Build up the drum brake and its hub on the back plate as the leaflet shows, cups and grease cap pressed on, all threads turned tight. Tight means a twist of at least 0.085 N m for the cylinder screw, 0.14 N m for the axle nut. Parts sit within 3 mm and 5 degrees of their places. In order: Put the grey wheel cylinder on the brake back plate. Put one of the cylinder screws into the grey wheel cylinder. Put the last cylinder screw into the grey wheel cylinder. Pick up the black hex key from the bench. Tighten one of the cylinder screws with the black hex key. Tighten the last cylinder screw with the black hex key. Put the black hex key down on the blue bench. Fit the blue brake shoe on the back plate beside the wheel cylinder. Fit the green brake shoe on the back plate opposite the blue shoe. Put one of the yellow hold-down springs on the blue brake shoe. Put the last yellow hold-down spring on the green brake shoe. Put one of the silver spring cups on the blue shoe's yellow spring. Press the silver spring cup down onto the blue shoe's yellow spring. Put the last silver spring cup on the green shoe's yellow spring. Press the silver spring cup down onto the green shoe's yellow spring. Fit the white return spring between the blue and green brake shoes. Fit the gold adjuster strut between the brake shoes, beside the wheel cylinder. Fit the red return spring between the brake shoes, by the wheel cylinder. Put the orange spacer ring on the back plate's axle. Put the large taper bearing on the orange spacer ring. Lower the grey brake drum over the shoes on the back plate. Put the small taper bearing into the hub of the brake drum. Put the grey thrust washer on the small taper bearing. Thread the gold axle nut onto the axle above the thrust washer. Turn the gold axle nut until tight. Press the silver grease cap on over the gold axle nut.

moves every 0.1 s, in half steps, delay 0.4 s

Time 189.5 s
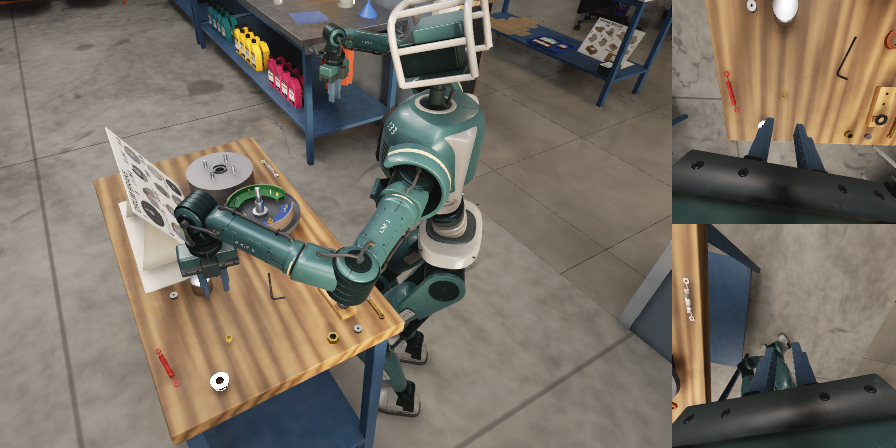C542 R499687625500600499556500583023e567654649 L438690412500600500594500533029e508654391

L500600500
L500580500
L498558502
L500528500
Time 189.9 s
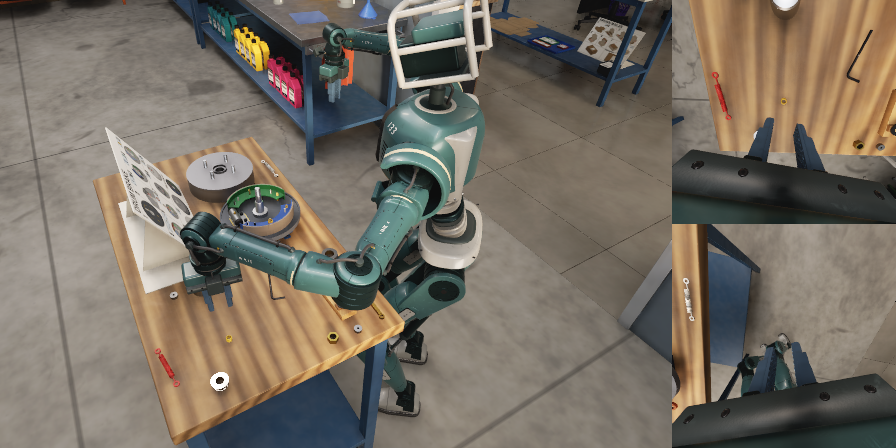C542 R499687625500600499556500583023e567654649 L438706412500600500594500533029e510657391

L500508500
hold
hold
hold
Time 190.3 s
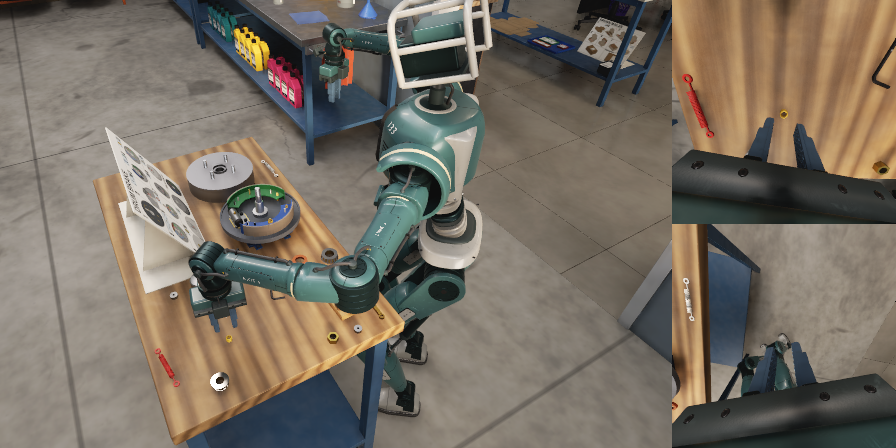C542 R499687625500600499556500583023e567654649 L438723412500600500595500533029e509659391

L502522498
L502544498
L500550500
L500542500
L500524500
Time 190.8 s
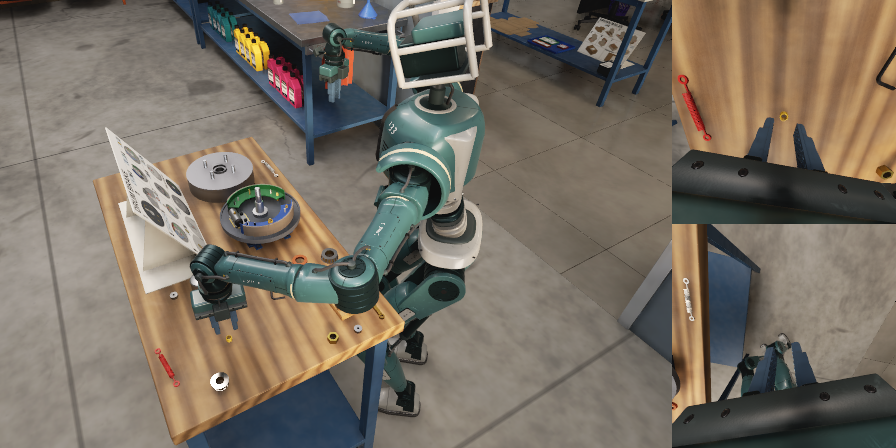C542 R499687625500600499556500583023e567654649 L438724412500600500595500533029e509659391

hold
hold
L500498500500500500471
hold
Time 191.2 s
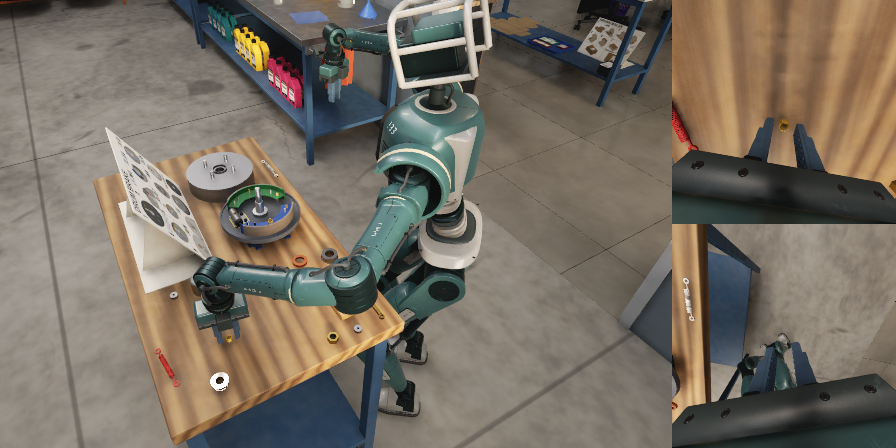C542 R499687625500600499556500583023e567654649 L438734412500600500595500533029e508661391

L500500500
hold
hold
hold
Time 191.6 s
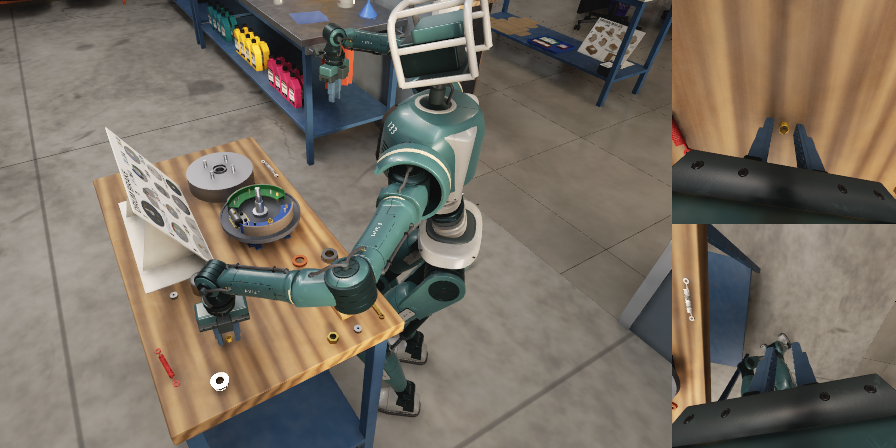C542 R499687625500600499556500583023e567654649 L438735412500600500595500533026e508661391

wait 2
L499480514
L496460533500498500500
L491454563500496500500
L488460590500496498500e461490519
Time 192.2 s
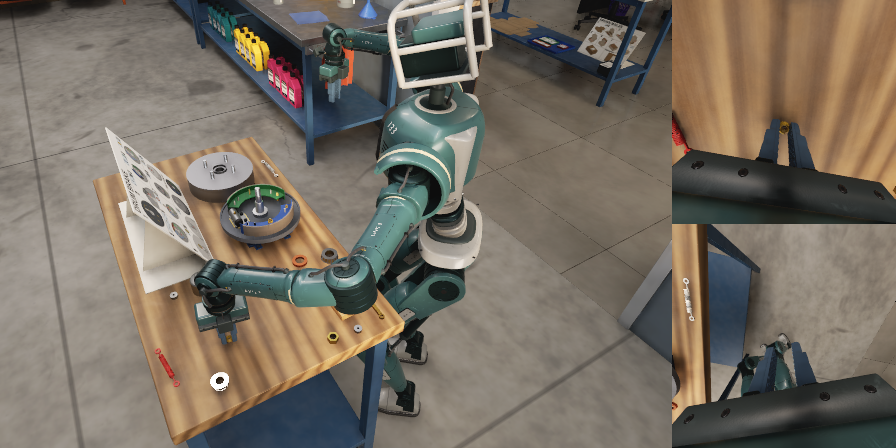C542 R499687625500600499556500583023e567654649 L438735412500600500595500533014e508661391

L485466604500496498500e450488527
L485472608500496500500e447492532
L489476606500496500500e448494536
L487476606500496500500e447490544
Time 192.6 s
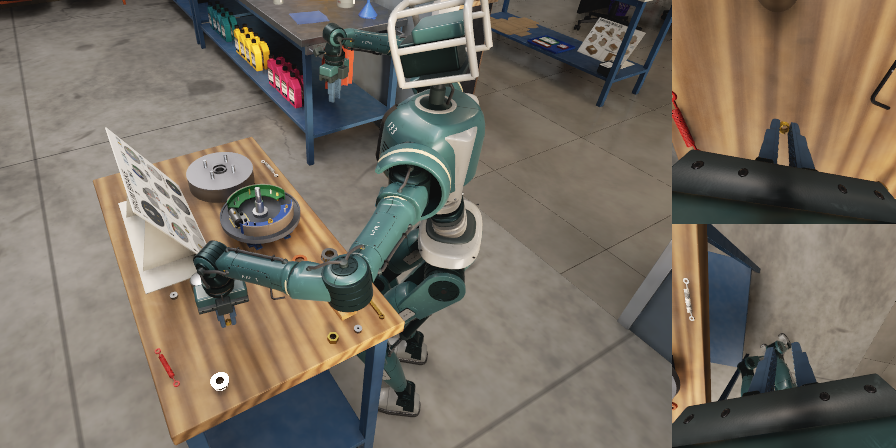C542 R500687625500600499556500583023e567654649 L437727422500600500594500535014e506660392

L485476608502496500500e444488549
L485476608502496500500
L487474608500496500500
L490474610500496500500
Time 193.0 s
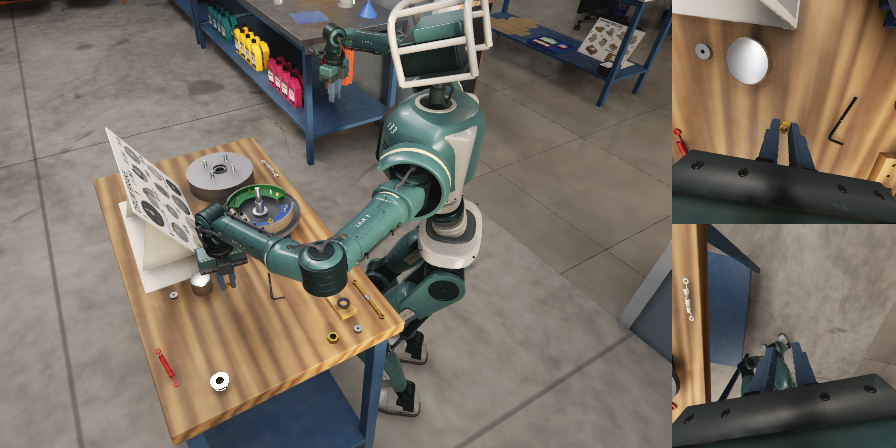C542 R499687625500600499556500583023e567654649 L434721445500600500593500537014e495658399

L494472609500496500500
L497472606502496500500e456482571
L499470608502496500500
L503466605500496500500
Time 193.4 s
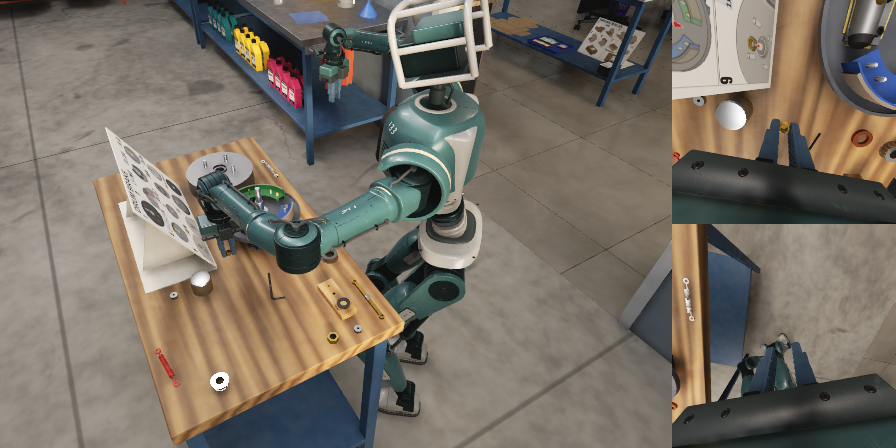C542 R499687625500600499556500583023e567654649 L431715468500600500592500540014e483656411

L509464604500496500500
L511464606500496502500
L515468603500496502500
L517474605500494500500e484482588
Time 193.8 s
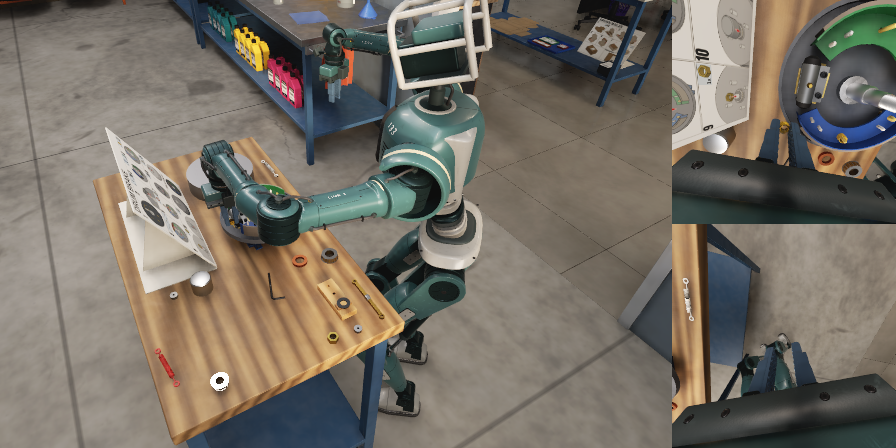C542 R500687625500600499556500583023e567655649 L430709492501600500590499543014e473653427

L516498601500494500500e488488590
L515524591502494500500
L510544557502496500500
L504546524
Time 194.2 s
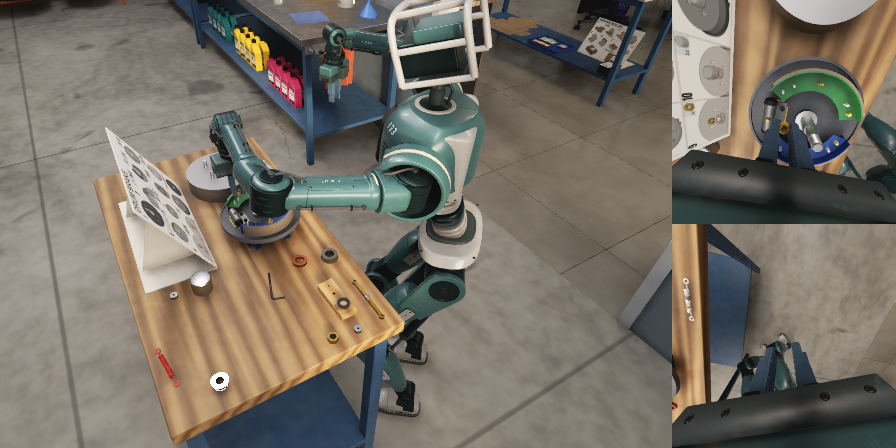C542 R499687625500600499556500583023e567655649 L433702514500600500589500546014e467650445

L501532506
hold
L500502500500498500500
hold
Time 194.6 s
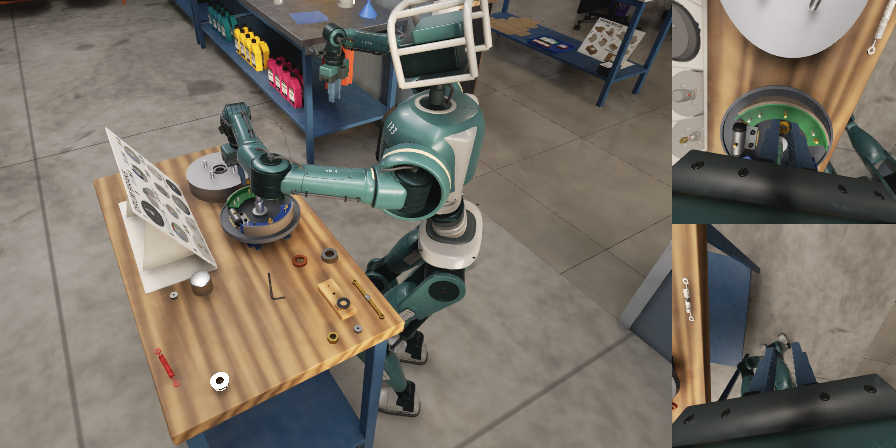C542 R499687625500600499556500583023e567654649 L435707530500600500587500549014e465650461

L500500498
hold
hold
hold
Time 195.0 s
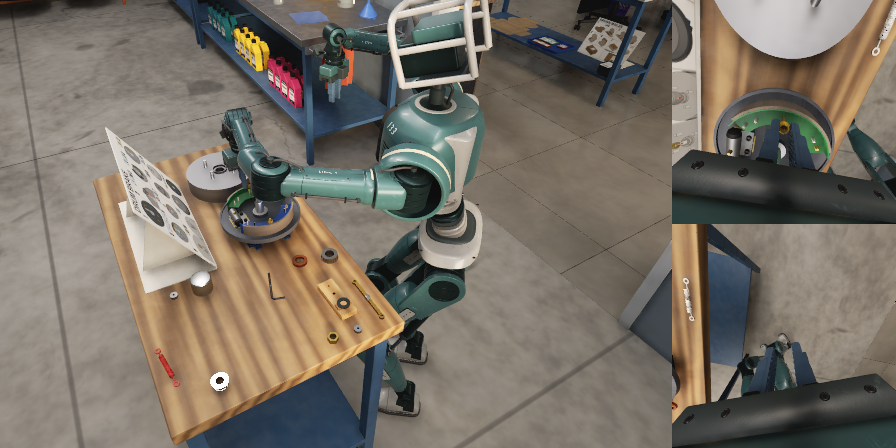C542 R499687625500600499556500583023e567654649 L435710531500600500587500550014e465653461

L500500500498500502500
L500502498
L500508498
L500514500
L500518500
L500518500
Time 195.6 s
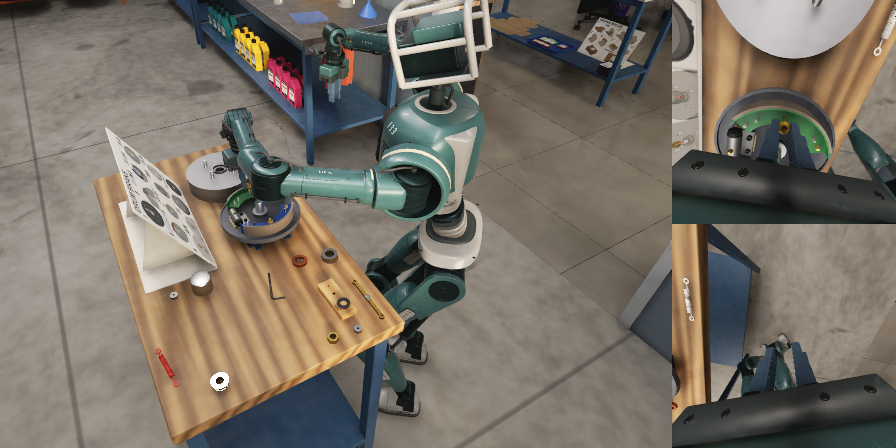C542 R499687625500600499556500583023e567654649 L435710530499600500587501550014e465653461

L500518500
L500518500
L500516500
L500512500
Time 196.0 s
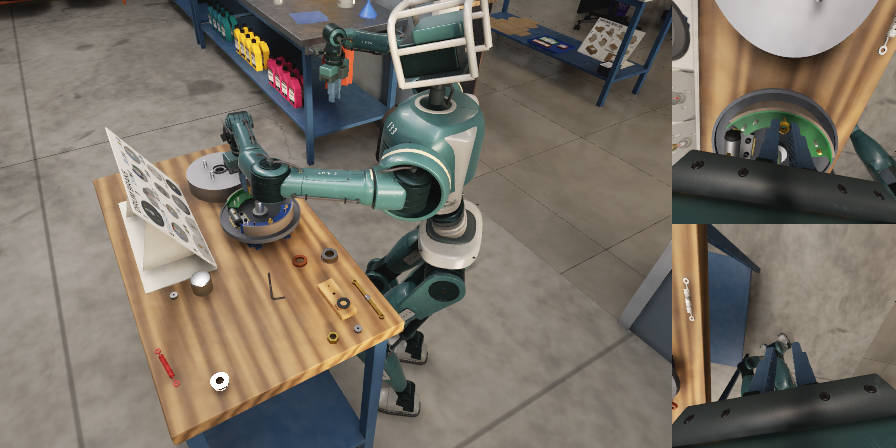C542 R499687625500600499556500583023e567654649 L435713530499600500587501550014e464654461

L500506500
hold
L500502500
hold
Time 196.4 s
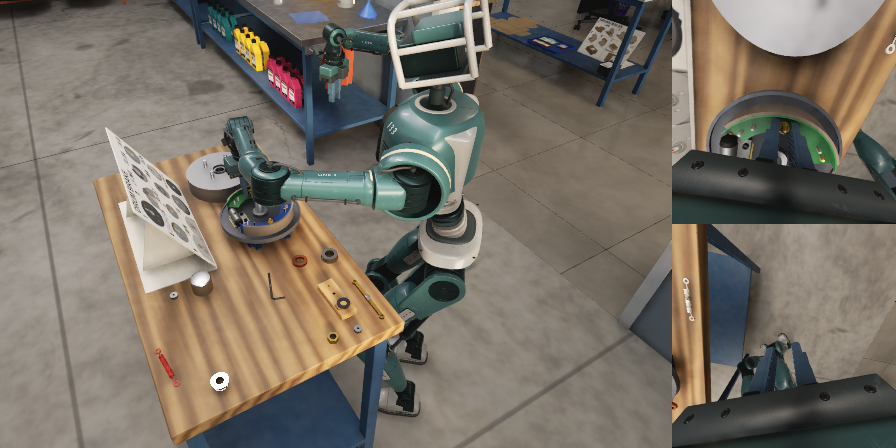C542 R499687625500600499556500583023e567654649 L435717530499600500587501550014e464656461

L500502500500500500510
L500502500500500500507
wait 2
L500496500
L500474500
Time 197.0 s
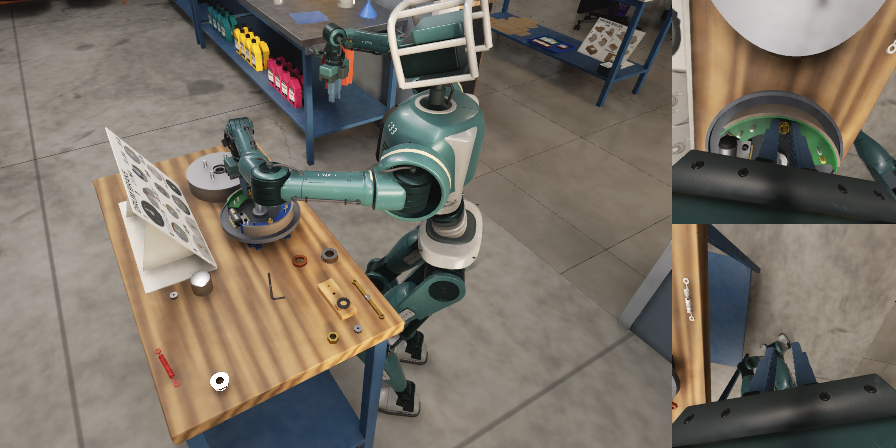C542 R499687625500600499556500583023e567654649 L435717530499600500587501550019e464656461

L499448496
L498428476502498502500e503458473
L495422452502498502503
L493434426505498503500
L490452410505498503500
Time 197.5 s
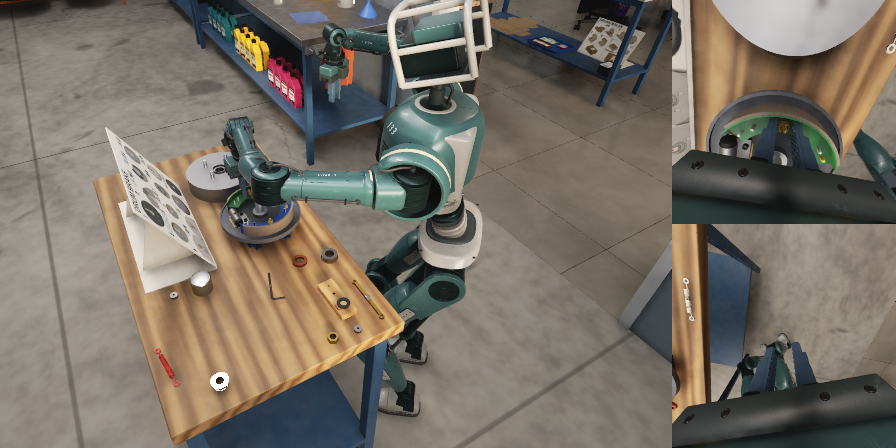C542 R499687625500600499556500583023e567654649 L435715530499600500587501550021e464655461

L489470398504496501500
L489480396504496501503
L489488396e533496413
L489492394502498502500
